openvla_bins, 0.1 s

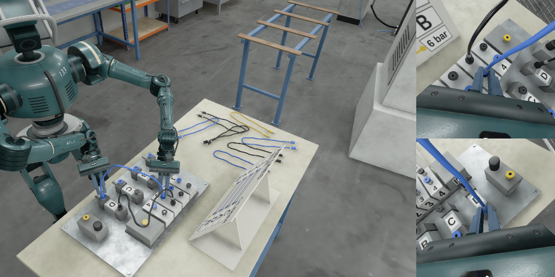R -406 199 1173, 26 96 5, -89 26 -37, 11. L -172 203 1178, -7 100 -3, -100 -7 -2, 12. Base. Camera 1038, 6 -75 -66

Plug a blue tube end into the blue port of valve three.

128 129 129 128 128 128 1 128 129 129 128 128 128 0 128 128 128
